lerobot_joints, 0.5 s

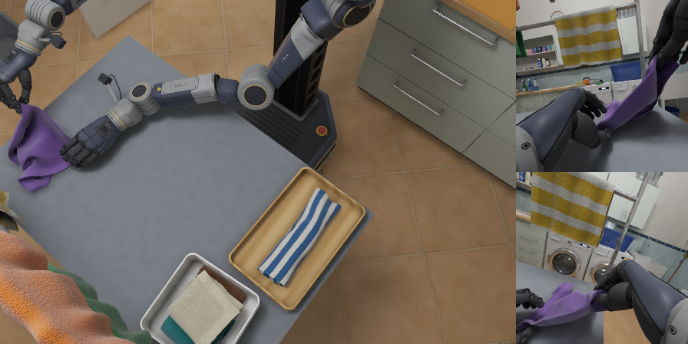R joints 59 59 -69 78 52 -33 24, 685 -318 136, 50 29 -82, 87 -17 47, 0, tips 17 39 125, 22 51 126, 2 47 126, -13 47 121, -28 48 109. L joints -30 49 -39 32 -68 -39 134, 679 -196 32, 66 -44 -60, -74 -26 -62, 32, tips 15 -24 124, 21 -70 125, 4 -71 126, -13 -71 121, -28 -74 109. Torso joints 542. Base. Camera 766 494 1099, -30 -23 -93, -61 79 0
{"right_j1.pos": 58.9, "right_j2.pos": 58.6, "right_j3.pos": -68.8, "right_j4.pos": 78.0, "right_j5.pos": 51.8, "right_j6.pos": -32.7, "right_j7.pos": 23.7, "right_grip.pos": 0, "right_thumb_x.pos": 16.6, "right_thumb_y.pos": 39.1, "right_thumb_z.pos": 124.8, "right_index_x.pos": 22.3, "right_index_y.pos": 51.4, "right_index_z.pos": 126.0, "right_middle_x.pos": 2.2, "right_middle_y.pos": 47.0, "right_middle_z.pos": 125.5, "right_ring_x.pos": -12.7, "right_ring_y.pos": 47.0, "right_ring_z.pos": 121.1, "right_little_x.pos": -27.9, "right_little_y.pos": 48.5, "right_little_z.pos": 109.2, "left_j1.pos": -29.8, "left_j2.pos": 49.2, "left_j3.pos": -38.8, "left_j4.pos": 32.4, "left_j5.pos": -68.5, "left_j6.pos": -38.6, "left_j7.pos": 134.5, "left_grip.pos": 33, "left_thumb_x.pos": 14.7, "left_thumb_y.pos": -23.9, "left_thumb_z.pos": 124.0, "left_index_x.pos": 21.3, "left_index_y.pos": -70.3, "left_index_z.pos": 125.4, "left_middle_x.pos": 4.0, "left_middle_y.pos": -70.5, "left_middle_z.pos": 125.6, "left_ring_x.pos": -12.8, "left_ring_y.pos": -70.9, "left_ring_z.pos": 121.4, "left_little_x.pos": -28.0, "left_little_y.pos": -73.7, "left_little_z.pos": 109.1, "t1.pos": 542.1, "forward.pos": 0.0, "left.pos": 0.0, "turn_left.pos": 0.0}

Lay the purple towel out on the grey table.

{"right_j1.pos": 58.9, "right_j2.pos": 58.6, "right_j3.pos": -68.8, "right_j4.pos": 78.0, "right_j5.pos": 51.9, "right_j6.pos": -32.7, "right_j7.pos": 23.7, "right_grip.pos": 0, "right_thumb_x.pos": 19.6, "right_thumb_y.pos": 75.4, "right_thumb_z.pos": 105.7, "right_index_x.pos": 18.3, "right_index_y.pos": 28.7, "right_index_z.pos": 114.8, "right_middle_x.pos": 5.5, "right_middle_y.pos": 37.3, "right_middle_z.pos": 120.0, "right_ring_x.pos": -12.7, "right_ring_y.pos": 47.0, "right_ring_z.pos": 121.2, "right_little_x.pos": -27.8, "right_little_y.pos": 49.2, "right_little_z.pos": 109.1, "left_j1.pos": -29.9, "left_j2.pos": 48.8, "left_j3.pos": -38.5, "left_j4.pos": 33.3, "left_j5.pos": -68.0, "left_j6.pos": -38.9, "left_j7.pos": 133.5, "left_grip.pos": 22, "left_thumb_x.pos": 14.7, "left_thumb_y.pos": -28.3, "left_thumb_z.pos": 124.2, "left_index_x.pos": 21.3, "left_index_y.pos": -65.3, "left_index_z.pos": 125.4, "left_middle_x.pos": 4.0, "left_middle_y.pos": -63.5, "left_middle_z.pos": 125.6, "left_ring_x.pos": -12.8, "left_ring_y.pos": -65.0, "left_ring_z.pos": 121.4, "left_little_x.pos": -27.1, "left_little_y.pos": -67.4, "left_little_z.pos": 109.1, "t1.pos": 542.1, "forward.pos": -0.1, "left.pos": 0.2, "turn_left.pos": 0.0}
